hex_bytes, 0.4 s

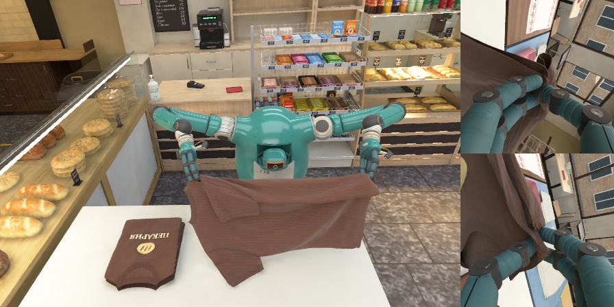R -168 662 888, 23 42 -88, -20 -87 -46, 0, tips 0 -6 146, 12 9 148, -12 6 147. L 448 665 856, -30 42 -86, 14 -87 -47, 0, tips 0 11 145, 12 -3 146, -12 -3 148. Base. Camera 1910, -3 54 84, 100 5 0

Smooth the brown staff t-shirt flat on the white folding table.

8097F7807800800800FEF800800800800800800800800800800800800800800800FFF800800800800800800800800800800800800
